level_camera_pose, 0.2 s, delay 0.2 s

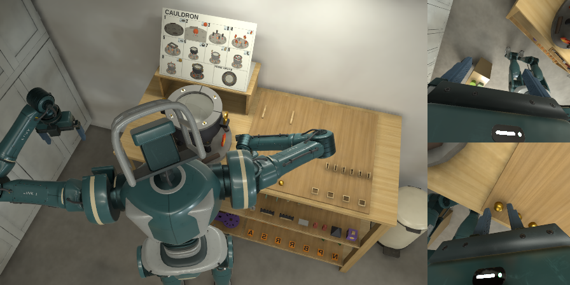R 77 1428 791, 0 100 0, 88 0 47, 35. L -552 1066 729, 0 100 0, 99 0 10, 110. Base. Camera 1469, -3 84 55, 100 4 0
R519857448500600500588500547035 L362767432500600500599500510110 B500500500

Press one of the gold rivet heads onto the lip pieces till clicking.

R519861448500600499588500547035
